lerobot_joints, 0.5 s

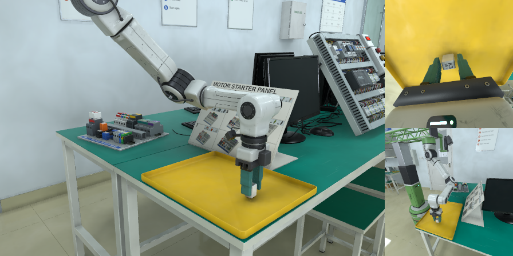R joints 8 42 80 82 -41 -90 -2, 563 -404 36, 0 0 -100, 99 12 0, 41. Torso joints 506. Base. Camera -68 -880 418, 63 73 -26, 75 -66 0
{"j1.pos": 7.9, "j2.pos": 41.9, "j3.pos": 80.0, "j4.pos": 82.0, "j5.pos": -41.1, "j6.pos": -90.4, "j7.pos": -1.9, "grip.pos": 43, "t1.pos": 505.9, "forward.pos": 0.0, "left.pos": 0.0, "turn_left.pos": 0.0}

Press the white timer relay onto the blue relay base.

{"j1.pos": 8.0, "j2.pos": 41.9, "j3.pos": 80.0, "j4.pos": 81.8, "j5.pos": -41.1, "j6.pos": -90.3, "j7.pos": -1.8, "grip.pos": 1, "t1.pos": 505.9, "forward.pos": 0.0, "left.pos": 0.0, "turn_left.pos": 0.0}
